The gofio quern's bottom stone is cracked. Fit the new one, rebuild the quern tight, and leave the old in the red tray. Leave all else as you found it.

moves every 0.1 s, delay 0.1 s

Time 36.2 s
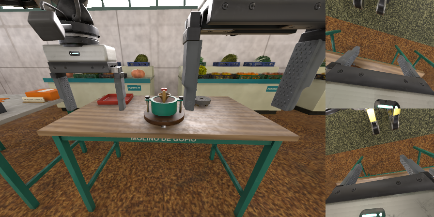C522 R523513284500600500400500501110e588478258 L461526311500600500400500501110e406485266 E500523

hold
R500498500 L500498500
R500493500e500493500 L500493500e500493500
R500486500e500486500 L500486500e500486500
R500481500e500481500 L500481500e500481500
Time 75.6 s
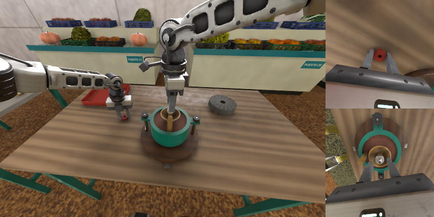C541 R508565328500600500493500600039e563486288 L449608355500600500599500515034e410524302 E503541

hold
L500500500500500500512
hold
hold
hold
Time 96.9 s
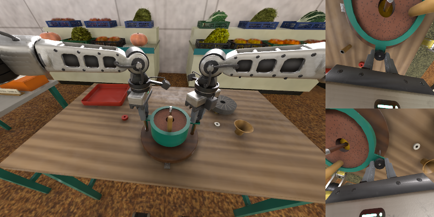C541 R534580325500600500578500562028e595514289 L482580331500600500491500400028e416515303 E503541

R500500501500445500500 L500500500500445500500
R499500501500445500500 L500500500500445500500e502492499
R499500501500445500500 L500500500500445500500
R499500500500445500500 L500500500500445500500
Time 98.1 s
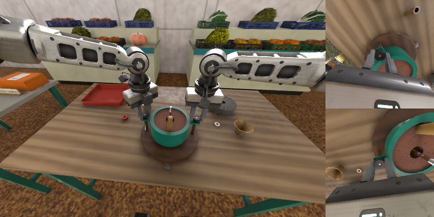C541 R534580326500600500400500501028e596520290 L482580331500600500569500572028e418506301 E503541

R500500500500445500500 L500500500500445500500
R500500500500448500500 L500500500500448500500
R500500500500463500500 L500500500500464500500
R500500500500481500512 L500500500500481500512
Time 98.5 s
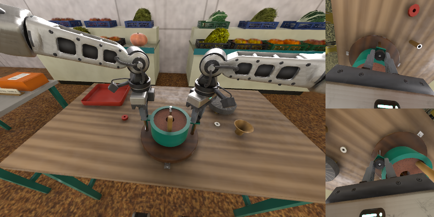C541 R534580326500600500428500431028e596522290 L482580331500600500499500600028e420502300 E503541

R500500500500493500500 L500500500500492500500
hold
hold
R500500500500504500500 L500500500500504500500
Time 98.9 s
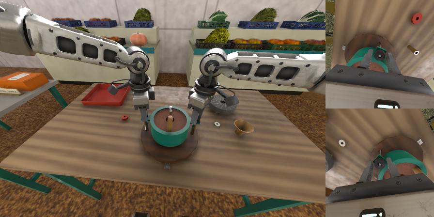C541 R534580326500600500436500423040e597522290 L482580331500600500488500599040e421501300 E503541

R500500500500523500500 L500500500500523500500
R500500500500543500500 L500500500500544500500
R500500500500553500500e499495500 L500500500500554500500
R500500500500555500500 L500500500500555500500
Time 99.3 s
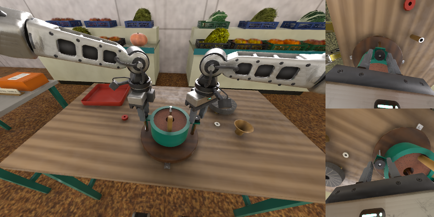C541 R534580326500600500409500458040e597522290 L482580331500600500531500595040e420503301 E503541

R500500500500555500500 L500500500500555500500
R500500500500555500500e500495499 L500500500500555500500
R500499500500555500500 L500500501500555500500e498506501
R500499500500555500500 L500500500500555500500
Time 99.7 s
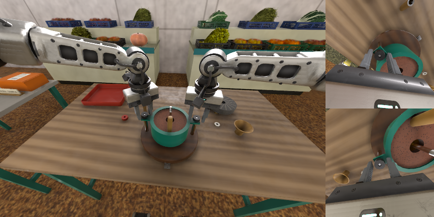C541 R534580326500600500404500528040e596520290 L482580330500600500586500550040e418507302 E503541

R500500500500555500500 L500500500500555500500
R500500500500555500500e500494499 L499500500500555500500
R500500500500555501500 L499500500500555500500
R500500500500555500500 L500500499500555500500
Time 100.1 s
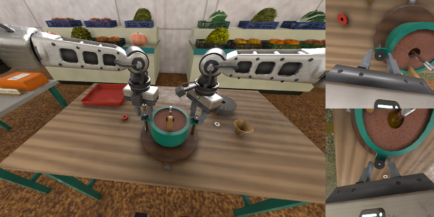C541 R534580326500600500465500594040e596518290 L482580331500600500592500461040e417510302 E503541

R500500500500555500500 L501500500500555500500
R500500500500555500500e499493499 L500500500500555500500e500504501
R500500500500555500500 L500500501500555499500
R500500500500555500500 L500500500500555499500
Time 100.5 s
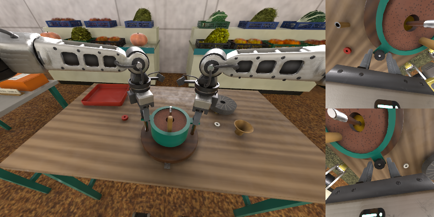C541 R534580325500600500545500589040e596516290 L482580331500600500534500406040e416513303 E503541

R500500500500555500500 L500501500500555500500
R500500500500555500500e498493499 L500500500500555500500
R500500500500555500500 L500500500500555500500e499502500
R500500500500555500500 L500500500500555500500
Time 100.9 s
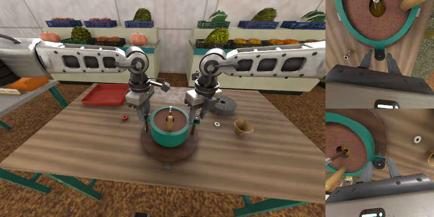C541 R534580326500600500596500528040e595513289 L482580331500600500454500411040e415516303 E503541

R500500500500555500500 L500500500500555500500
R500500500500555500500 L500500500500555500500
R499500500500555500500e497491499 L500500500500555500500
R500500499500555500500 L500500500500555500500
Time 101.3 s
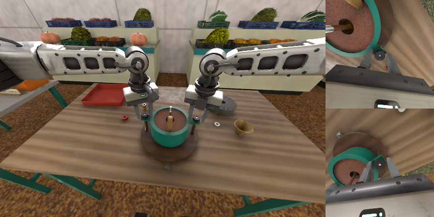C541 R534580326500600500586500448040e594511289 L482580331500600500404500473040e415518304 E503541

R500500500500555500500 L500500500500555500500
R500500500499556500500 L500500500500555500500e500502500
R500500500500556500500 L500500500500555500500
R500500500500552500500e496490498 L500500500500552500500
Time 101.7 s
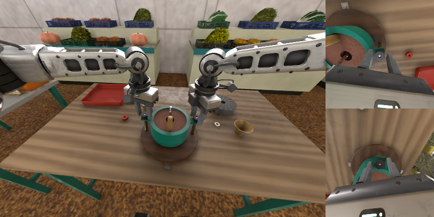C541 R534580326500600500519500402040e593507288 L482580331500600500415500553040e415520304 E503541

R500500500500536500500 L500500500500537500500
R500500501500519500500 L500500500500520500500
R500500500500508500500 L500500500500508500500
hold
